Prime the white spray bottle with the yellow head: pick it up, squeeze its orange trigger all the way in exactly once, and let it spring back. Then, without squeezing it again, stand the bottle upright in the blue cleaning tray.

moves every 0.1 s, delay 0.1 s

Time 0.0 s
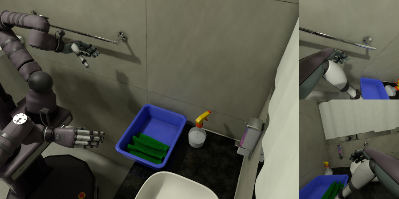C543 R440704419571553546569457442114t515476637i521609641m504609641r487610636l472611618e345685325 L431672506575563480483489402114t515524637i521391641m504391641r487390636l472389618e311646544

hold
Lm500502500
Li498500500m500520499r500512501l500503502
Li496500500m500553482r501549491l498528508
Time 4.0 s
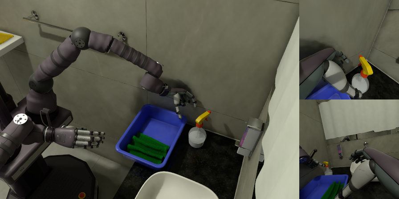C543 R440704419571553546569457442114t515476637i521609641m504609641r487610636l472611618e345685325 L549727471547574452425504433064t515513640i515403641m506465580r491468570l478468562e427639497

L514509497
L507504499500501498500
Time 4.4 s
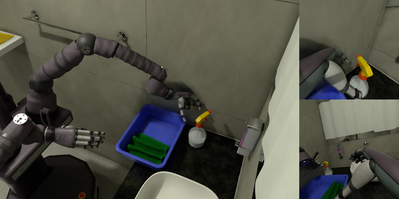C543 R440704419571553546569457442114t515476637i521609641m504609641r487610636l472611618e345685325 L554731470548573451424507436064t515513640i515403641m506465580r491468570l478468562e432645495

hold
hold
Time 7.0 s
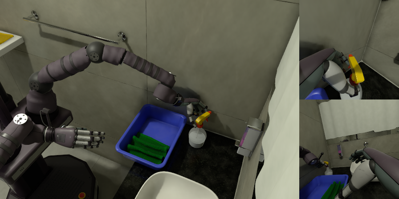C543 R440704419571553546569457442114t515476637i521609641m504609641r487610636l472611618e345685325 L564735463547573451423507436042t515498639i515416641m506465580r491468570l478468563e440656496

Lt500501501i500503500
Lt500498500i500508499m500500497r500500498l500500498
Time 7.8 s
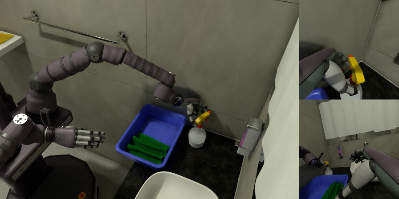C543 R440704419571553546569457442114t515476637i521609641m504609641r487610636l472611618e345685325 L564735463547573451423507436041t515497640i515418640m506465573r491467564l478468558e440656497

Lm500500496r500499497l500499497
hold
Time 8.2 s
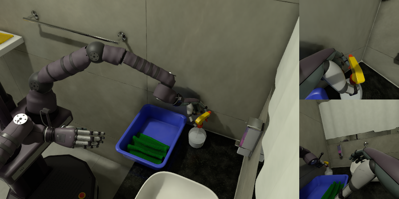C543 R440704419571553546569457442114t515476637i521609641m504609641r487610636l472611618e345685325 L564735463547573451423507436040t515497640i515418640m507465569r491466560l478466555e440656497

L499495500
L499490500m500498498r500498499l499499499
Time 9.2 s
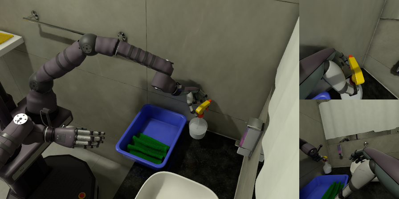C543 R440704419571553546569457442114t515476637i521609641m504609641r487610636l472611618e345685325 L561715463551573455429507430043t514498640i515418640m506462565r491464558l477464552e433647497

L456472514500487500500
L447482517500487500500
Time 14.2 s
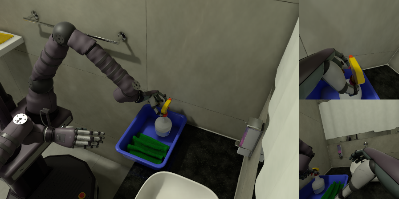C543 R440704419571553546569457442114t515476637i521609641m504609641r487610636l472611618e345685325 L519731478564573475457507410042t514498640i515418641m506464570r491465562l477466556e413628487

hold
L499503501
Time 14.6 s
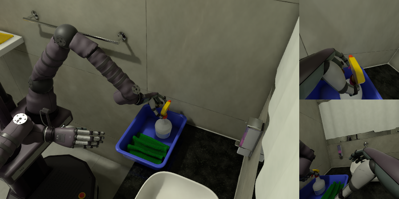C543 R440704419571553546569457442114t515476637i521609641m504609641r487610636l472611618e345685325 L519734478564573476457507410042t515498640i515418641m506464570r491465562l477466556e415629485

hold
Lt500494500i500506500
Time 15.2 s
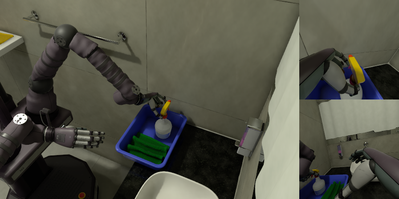C543 R440704419571553546569457442114t515476637i521609641m504609641r487610636l472611618e345685325 L518734478564573476457507410044t516499640i515416641m506464570r491465562l477466556e415629485

L490495504t500512500i500488500m500501504r500501504l500501503
L482489509m500501507r500502506l501502505
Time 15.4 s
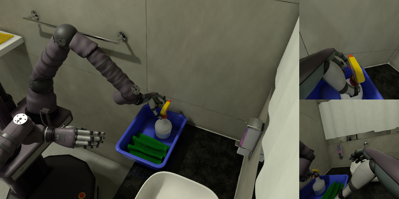C543 R440704419571553546569457442114t515476637i521609641m504609641r487610636l472611618e345685325 L518734478563573475457507410049t515503640i515413641m506464571r491465562l477466556e414629485

L473484513i500494500m500501507r500502506
L466475517m500500505r500501504l500501504
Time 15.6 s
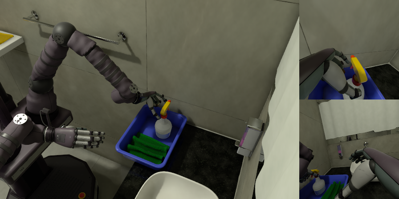C543 R440704419571553546569457442114t515476637i521609641m504609641r487610636l472611618e345685325 L515733480564573476457507410060t515510640i515404641m506465576r491467566l478468559e413628487

L461469519r500500503
L461465519r500500502
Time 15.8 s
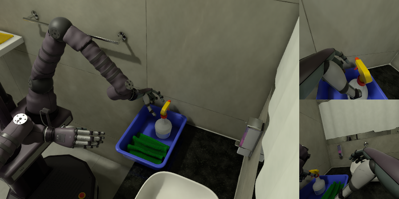C543 R440704419571553546569457442114t515476637i521609641m504609641r487610636l472611618e345685325 L510729482564573476457507410061t515511640i515405641m506465579r491468569l478468561e409625491

L464466517m500500501
L472472513
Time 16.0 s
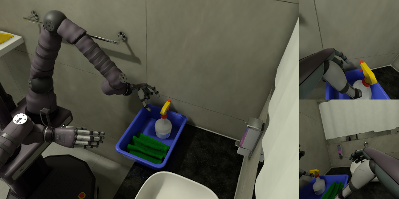C543 R440704419571553546569457442114t515476637i521609641m504609641r487610636l472611618e345685325 L503723485564573475457507410061t515511640i515405641m506465579r491468570l477468562e402621499

L480480509
L489488505
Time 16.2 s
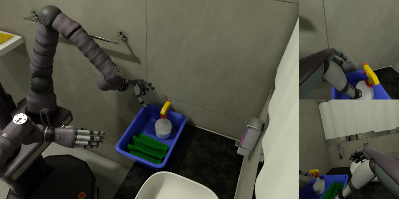C543 R440704419571553546569457442114t515476637i521609641m504609641r487610636l472611618e345685325 L499718487564573475457507410061t515511640i515405641m506465580r491468570l477468562e396619506

hold
L497497501
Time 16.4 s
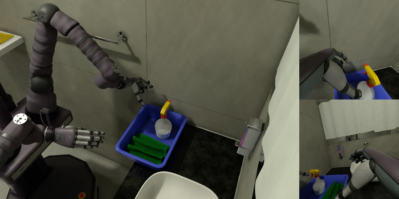C543 R440704419571553546569457442114t515476637i521609641m504609641r487610636l472611618e345685325 L497717488564573475457507410061t515511640i515405641m506465580r491468570l477468562e393618510

hold
hold
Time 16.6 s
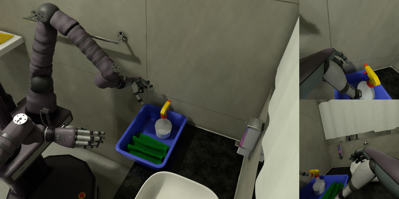C543 R440704419571553546569457442114t515476637i521609641m504609641r487610636l472611618e345685325 L497717488563573476457507410061t515511640i515405641m506465580r491468570l477468562e393618511

hold
hold
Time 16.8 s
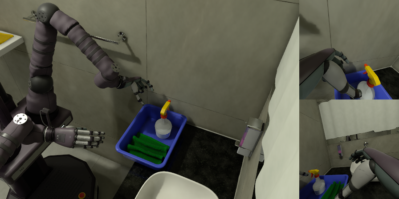C543 R440704419571553546569457442114t515476637i521609641m504609641r487610636l472611618e345685325 L497717488563573476457507410061t515511640i515405641m506465580r491468570l477468562e392618511

hold
hold
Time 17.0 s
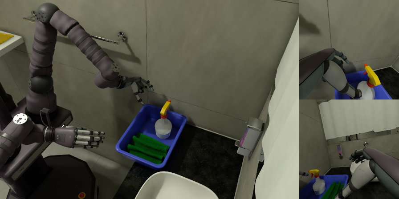C543 R440704419571553546569457442114t515476637i521609641m504609641r487610636l472611618e345685325 L497717488563573476457507410061t515511640i515405641m506465580r491468570l477468562e392618511

hold
hold
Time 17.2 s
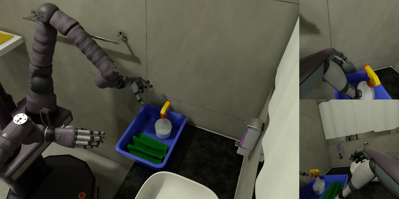C543 R440704419571553546569457442114t515476637i521609641m504609641r487610636l472611618e345685325 L497717488563573476457507410061t515511640i515405641m506465580r491468570l477468562e392618511

hold
hold
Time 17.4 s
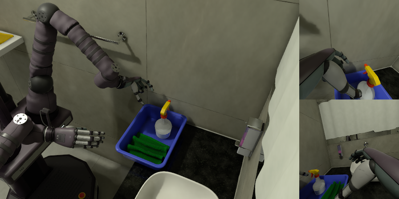C543 R440704419571553546569457442114t515476637i521609641m504609641r487610636l472611618e345685325 L497717488563573476457507410061t515511640i515405641m506465580r491468570l477468562e392618511

done
